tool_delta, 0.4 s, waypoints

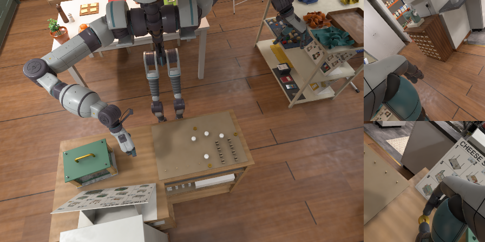R -319 1056 463, -4 99 10, 40 11 -91, 9, tips 24 34 134, 27 71 135, 8 56 79. L 572 800 979, 1 100 0, -96 1 27, 119, tips 22 14 152, 30 -130 154, 6 -130 154. Base. Camera 1210, -3 86 52, 100 4 0

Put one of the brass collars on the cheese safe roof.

R389518469500501512491t500501498i500495498m500499501 L500500500500500500500 B500500500
